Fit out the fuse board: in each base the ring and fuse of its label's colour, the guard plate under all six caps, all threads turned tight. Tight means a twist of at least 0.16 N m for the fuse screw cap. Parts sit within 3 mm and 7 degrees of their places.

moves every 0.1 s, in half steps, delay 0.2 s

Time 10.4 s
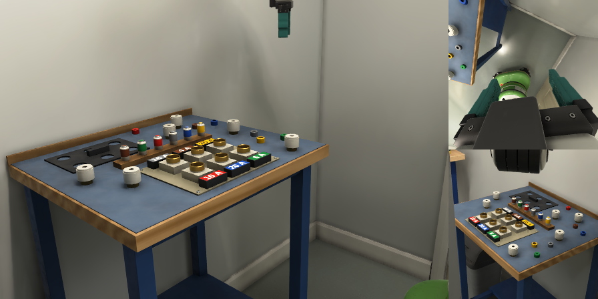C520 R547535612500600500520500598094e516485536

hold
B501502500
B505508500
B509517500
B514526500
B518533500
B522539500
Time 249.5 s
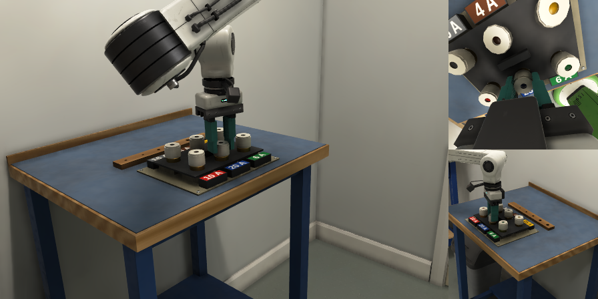C520 R495586485500600500591500542034e472520406

R500500500500604500500
R500500500500604500500
R498500499500604500500
R498500499500604500500e461430545
R498500499500604500500
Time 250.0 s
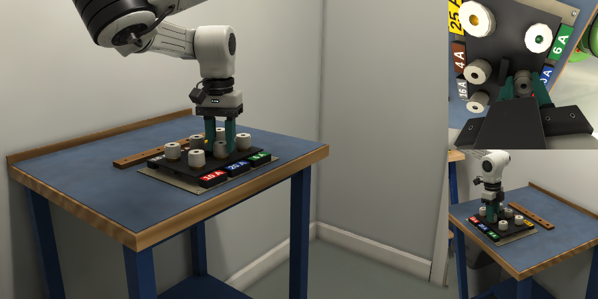C520 R495586485500600500592500460034e461506413

R498500499502604501500
R498500499502604501500
R498500499499604502500
R498500499499600502500
R498500499501582503500e484450553
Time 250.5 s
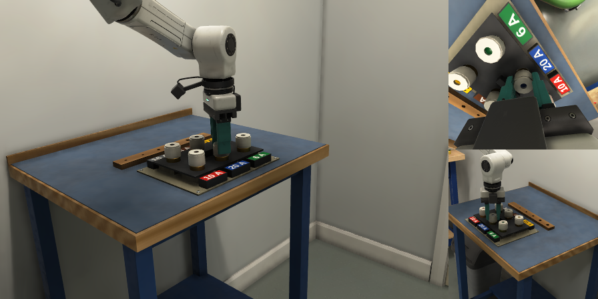C520 R496586485501600500521500402034e453489425

R498500499502560501500
R500500500500534500500
hold
hold
R501500498500504500512
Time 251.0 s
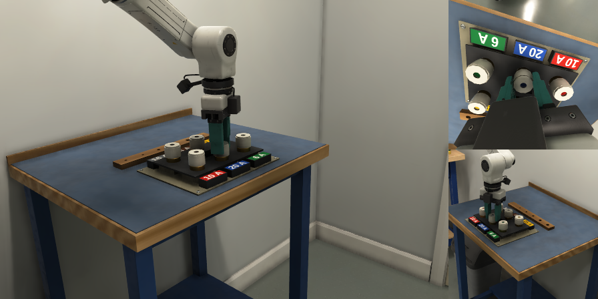C520 R495586485500600500469500405035e450478437

hold
hold
hold
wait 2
R502494501
R502472501
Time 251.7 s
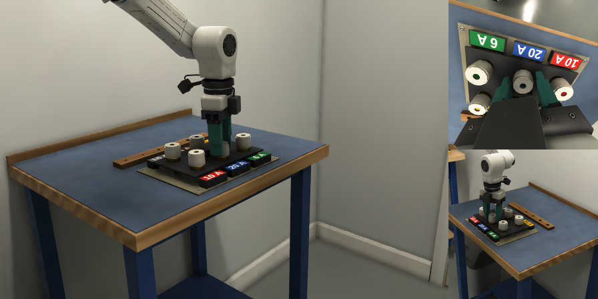C520 R495586485500600500467500405047e450478437

R500448500
R500428500
R500418500
R500414500
R502416501e519432474
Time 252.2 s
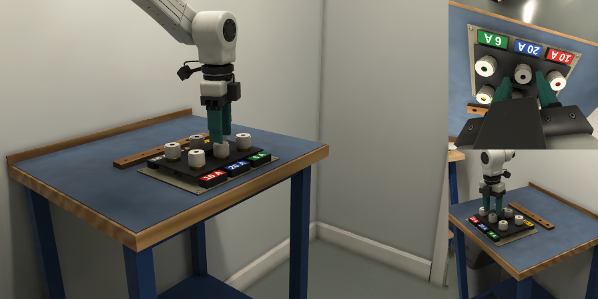C520 R495574485500600500467500406047e451465435

R502426501e519456462
R500442500e517468466
R501466498
R500488500
hold
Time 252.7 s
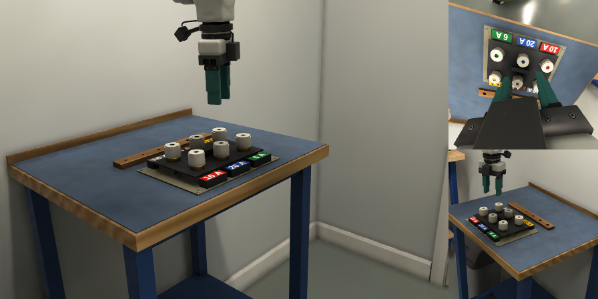C520 R495556485500600500467500406047e455453429

hold
hold
hold
hold
hold
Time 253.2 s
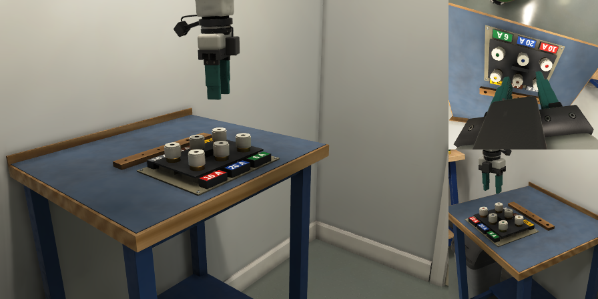C520 R495555485500600500467500406047e455452428

hold
hold
hold
hold
hold
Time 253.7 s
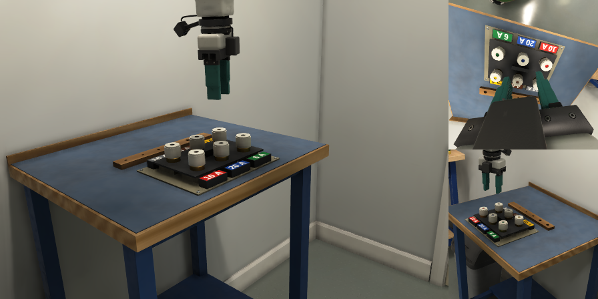C520 R495555485500600500467500406047e455452428

done
